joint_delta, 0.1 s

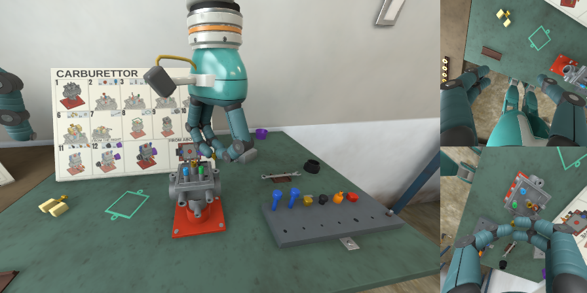R joints 93 41 -78 106 -90 84 -129, 401 -39 151, 0 0 -100, 83 55 0, 0, tips 0 -10 129, 12 9 131, -12 5 130. L joints 89 79 -71 125 -81 86 -4, 369 235 219, 1 0 -100, 34 -94 0, 80, tips 0 49 146, 12 -48 146, -12 -48 146. Torso joints 479. Base. Head -9 29. Camera 198 -13 281, 87 -13 -48, -15 -99 0

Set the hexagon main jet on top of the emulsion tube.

R519458508456507507361500t500502499i500497498m500500500 L500500500500500500500501t500500500i500500500m500500500 B500500500 E501500
